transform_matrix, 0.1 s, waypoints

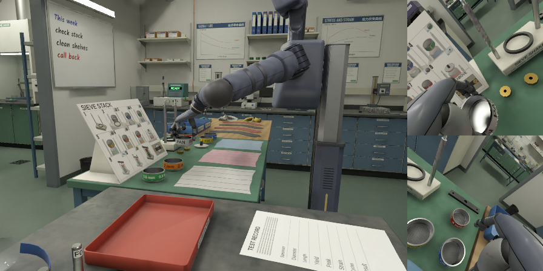R 480 -338 983, 0 0 -100, 100 -1 0, 96, tips 15 -11 123, 24 104 125, 6 104 125, -10 40 66, -21 39 59. L 510 133 917, 0 0 -100, -100 1 0, 70, tips 15 -5 124, 24 -89 126, 6 -92 125, -10 -43 56, -22 -42 51. Base. Camera 117 1311 1150, 25 -95 -18, -97 -25 1
right matrix: 0.008 1.000 -0.003 0.480 1.000 -0.008 0.000 -0.338 0.000 -0.003 -1.000 0.983; gripper: 0.096; thumb: 0.015 -0.011 0.123; index: 0.024 0.104 0.125; middle: 0.006 0.104 0.125; ring: -0.010 0.040 0.066; little: -0.021 0.039 0.059
left matrix: -0.009 -1.000 -0.004 0.510 -1.000 0.009 -0.001 0.133 0.001 0.004 -1.000 0.917; gripper: 0.070; thumb: 0.015 -0.005 0.124; index: 0.024 -0.089 0.126; middle: 0.006 -0.092 0.125; ring: -0.010 -0.043 0.056; little: -0.022 -0.042 0.051
base: 0.000 0.000 0.000

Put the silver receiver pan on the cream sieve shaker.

right matrix: 0.000 1.000 0.000 0.479 1.000 0.000 0.000 -0.337 0.000 0.000 -1.000 0.983; thumb: 0.015 -0.012 0.123; middle: 0.006 0.104 0.126; little: -0.021 0.039 0.060
left matrix: 0.000 -1.000 0.000 0.512 -1.000 0.000 -0.001 0.101 0.001 0.000 -1.000 0.918; gripper: 0.055; thumb: 0.016 -0.025 0.123; index: 0.023 -0.080 0.126; middle: 0.006 -0.082 0.124; ring: -0.011 -0.042 0.056; little: -0.021 -0.040 0.053
base: 0.001 0.000 0.000
